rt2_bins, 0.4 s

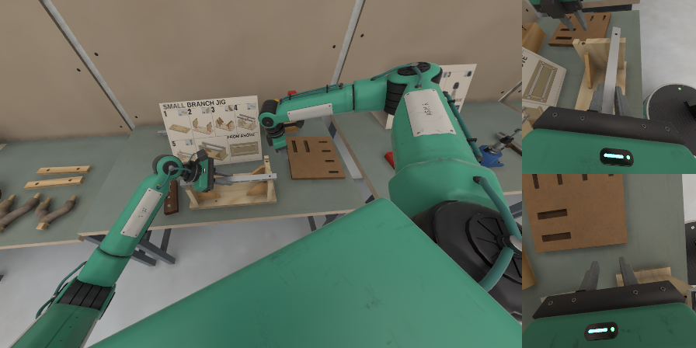R 567 -358 129, -11 -32 -94, -94 35 0, 38. L 521 -96 151, -11 -78 -62, -91 33 -26, 20. Base. Camera 124 -34 678, 55 -27 -79, -43 -90 0

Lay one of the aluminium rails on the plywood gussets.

0 128 128 128 128 128 128 166 129 128 127 141 160 129 255 128 128 128
